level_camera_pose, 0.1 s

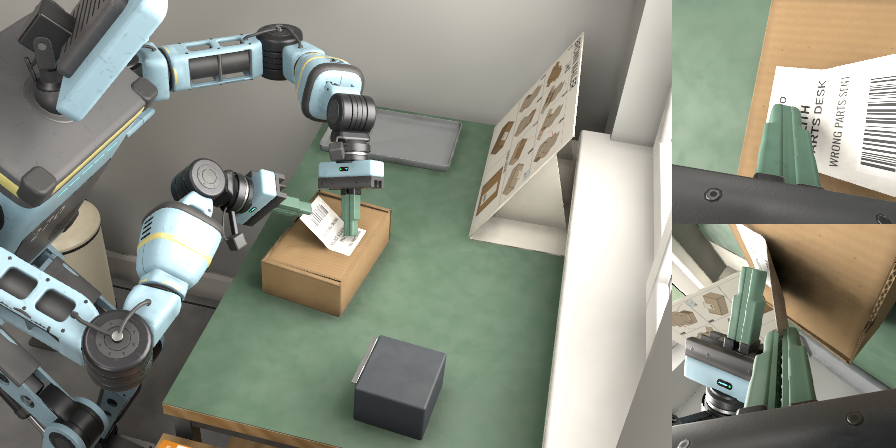R -42 916 1200, 81 49 34, -58 77 26, 1. L 43 952 1190, 1 77 -63, -85 34 40, 0. Base. Camera 1046, 1 62 78, 100 -2 0
R490729550581549534442577526001 L511738548501577437415534540000 B500500500

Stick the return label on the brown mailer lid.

R489729550580549534442577526015 L511740548501577437415534540000
